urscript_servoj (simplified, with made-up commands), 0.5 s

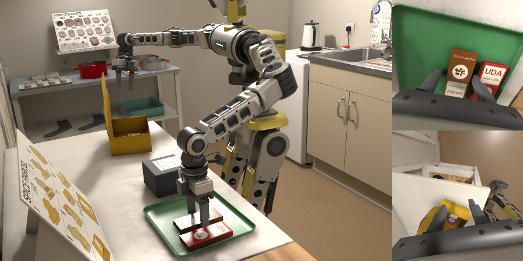R joints 75 70 -70 102 -88 82 -87, 456 -321 1023, 17 22 -96, -86 -44 -25, 51. L joints 67 77 -88 67 -87 69 -2, 391 576 871, 0 0 -100, -15 99 0, 71. Torso joints 461. Base. Camera 612 1445 1434, -24 -91 -34, -96 28 -6
right: servoj([1.3054, 1.2281, -1.2166, 1.7857, -1.5314, 1.4316, -1.5159])
right: rq_move(137)
left: servoj([1.1668, 1.3398, -1.5342, 1.1686, -1.5142, 1.2108, -0.0338])
left: rq_move(91)
set_torso([0.461])
set_base([0.000, 0.000, 0.0000])

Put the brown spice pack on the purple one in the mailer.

left: servoj([1.1586, 1.3386, -1.5360, 1.1693, -1.5144, 1.1960, -0.0285])
left: rq_move(126)
set_base([0.000, 0.000, -0.0002])
